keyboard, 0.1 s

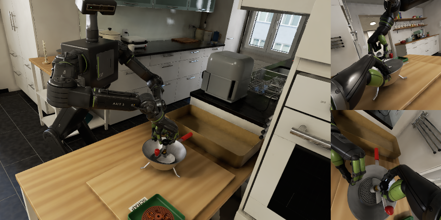R 59 555 793, -1 100 0, 95 1 32, 22, tips 13 28 124, 24 65 126, 6 65 125, -10 40 61, -21 40 55. L 10 602 876, -18 70 -69, -42 58 69, 0, tips 16 -40 124, 24 -54 125, 8 -51 125, -10 -43 56, -22 -42 50. Base. Camera 1527, 5 45 89, 99 -10 0

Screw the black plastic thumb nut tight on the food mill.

R> d1 e8 x15 ring 0 1 -1 little 0 1 -2
